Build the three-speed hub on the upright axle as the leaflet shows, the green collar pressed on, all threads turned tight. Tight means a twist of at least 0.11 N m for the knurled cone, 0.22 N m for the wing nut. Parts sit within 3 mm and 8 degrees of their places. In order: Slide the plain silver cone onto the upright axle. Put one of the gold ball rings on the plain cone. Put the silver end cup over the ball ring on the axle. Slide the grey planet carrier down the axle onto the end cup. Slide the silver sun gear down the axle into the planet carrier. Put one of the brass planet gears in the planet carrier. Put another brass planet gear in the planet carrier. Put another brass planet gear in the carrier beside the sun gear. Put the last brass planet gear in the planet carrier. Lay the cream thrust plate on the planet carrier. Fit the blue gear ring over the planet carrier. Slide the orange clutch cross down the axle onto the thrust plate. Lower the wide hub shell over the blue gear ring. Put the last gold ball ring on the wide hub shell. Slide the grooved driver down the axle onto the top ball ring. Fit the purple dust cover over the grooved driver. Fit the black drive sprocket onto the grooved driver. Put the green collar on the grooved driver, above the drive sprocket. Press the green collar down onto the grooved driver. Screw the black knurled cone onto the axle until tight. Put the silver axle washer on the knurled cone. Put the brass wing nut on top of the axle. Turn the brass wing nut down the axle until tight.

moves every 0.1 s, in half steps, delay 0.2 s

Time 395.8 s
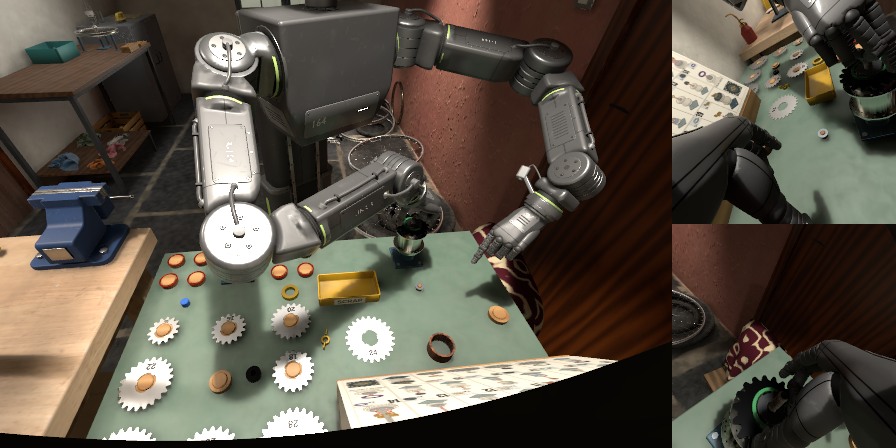C542 R547616386493598519593500537049t512499605i517581606m504540580r492534556l482533550e468575325 L583619362492599513585500553060t513511603i513413604m505464562r491466555l482467550e613549435

Rm501500496
hold
hold
hold
hold
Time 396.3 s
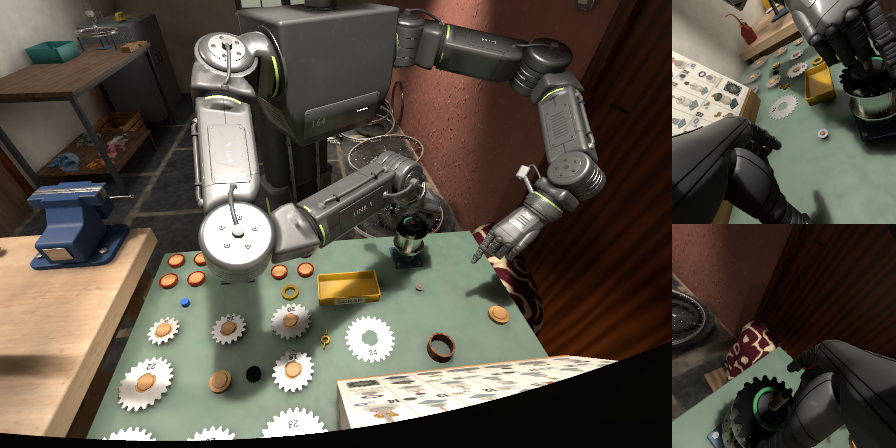C542 R546616386493598519593500537061t513490603i513589604m506537563r492534556l482533550e468575325 L583618362492599513585500553060t513511603i513413604m505464562r491466555l482467550e613549435

hold
Rt500509500i500490499
Rt500513496i500484492
Rt500516489i500484488
Rt501511495i500495499m500500499r500500499
Rt500499499i500502500
Rt500501496i500499496
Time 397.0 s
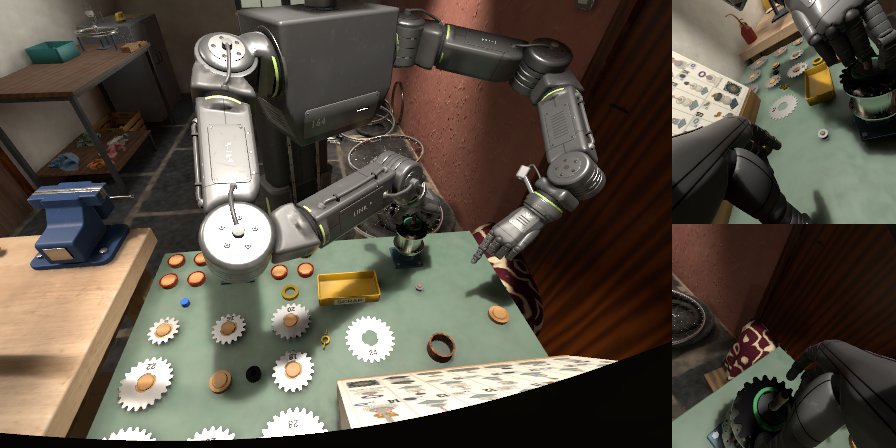C542 R546616386493598519593500537036t513505597i513571595m506537563r492534556l482533550e468575325 L583618362492599513585500553060t513511603i513413604m505464562r491466555l482467550e613549435

Rt499500498i500498498
Rt500505499i500496500m500500498r500500498l500500498
Rt500501497i500499498m500500501r500500501l500500501
Rt500501500i500498498m500499500r500500501l500500501
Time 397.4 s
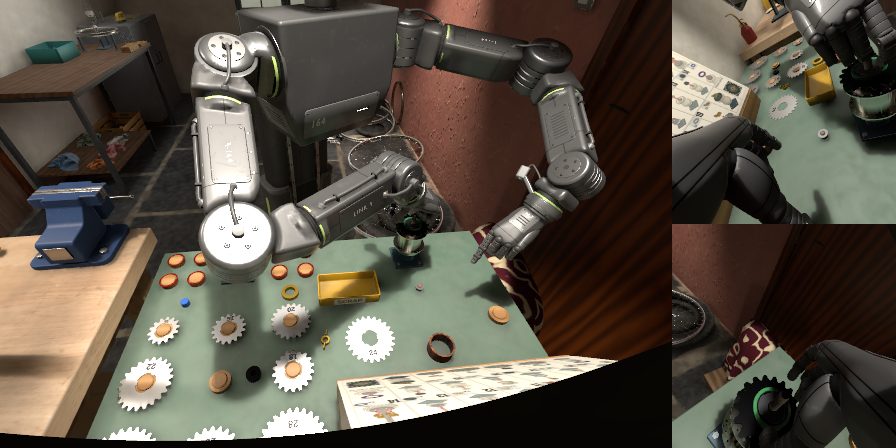C542 R546616386493598519593500537034t512507595i513571596m506537561r492534555l482533549e468575325 L583618362492599513585500553060t513511603i513413604m505464562r491466555l482467550e613549435

Rt500502500i500497498m500500498r500500499l500500499
Rt500499500i500502500m500500501r500500501l501500500
R497506501t500501499i500499499m499500500r500500499l500500499
R497518501t500498498i500502499m500500502r500500501l500500501
R496526502t500499500i500500499
R496530502t500499498i500502499
